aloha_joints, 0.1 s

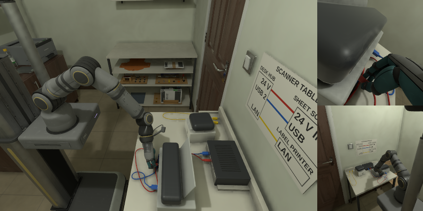R joints 12 50 10 98 108 -46 -30, 517 -133 815, 19 -1 -98, -6 -100 -1, 6, tips 11 28 104, 19 46 105, 5 47 105. Torso joints 578. Base. Camera 573 -597 1494, -5 81 -59, 100 4 -2
[0.202, 0.881, 0.167, 1.707, 1.889, -0.809, -0.525, 0.07, 0.011, 0.028, 0.104, 0.019, 0.046, 0.105, 0.005, 0.047, 0.105, 0.578, 0.000, 0.000, 0.000]

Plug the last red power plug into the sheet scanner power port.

[0.221, 0.911, 0.202, 1.626, 1.965, -0.886, -0.663, 0.00, 0.017, 0.052, 0.095, 0.018, 0.035, 0.100, 0.004, 0.039, 0.100, 0.578, 0.000, 0.000, 0.000]
